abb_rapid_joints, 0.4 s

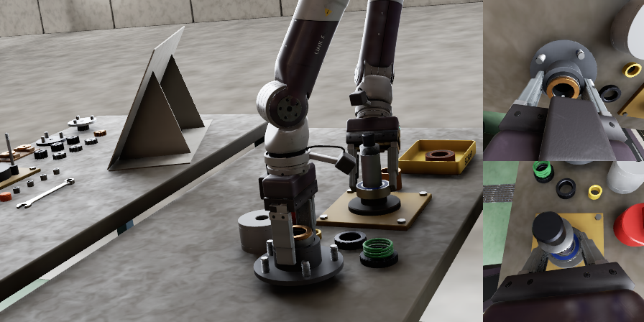R joints -32 49 44 72 101 35 22, 378 155 56, -3 64 -77, 100 5 0, 60. L joints 33 56 28 67 0 29 -41, 450 438 50, 1 0 -100, -15 -99 0, 74. Torso joints 778. Base. Camera 115 1550 520, 33 -90 -27, -94 -31 -12
T_ROB_R: MoveAbsJ [-31.7,48.8,44.5,72.3,101.3,34.8,22.2], vmax, fine, tool0;
T_ROB_R: g_MoveTo 60.4;
T_ROB_L: MoveAbsJ [32.6,55.6,27.8,66.9,0.3,29.0,-41.3], vmax, fine, tool0;
T_ROB_L: g_MoveTo 73.9;
Set_torso [778.4];
Set_base [0.0,0.0,0.0];

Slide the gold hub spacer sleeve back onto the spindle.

T_ROB_R: MoveAbsJ [-31.1,47.8,44.9,73.2,100.9,35.0,21.8], vmax, fine, tool0;
T_ROB_R: g_MoveTo 78.4;
T_ROB_L: MoveAbsJ [32.6,54.6,28.0,67.7,0.3,29.0,-41.3], vmax, fine, tool0;
T_ROB_L: g_MoveTo 62.6;
Set_base [0.1,0.0,0.0];
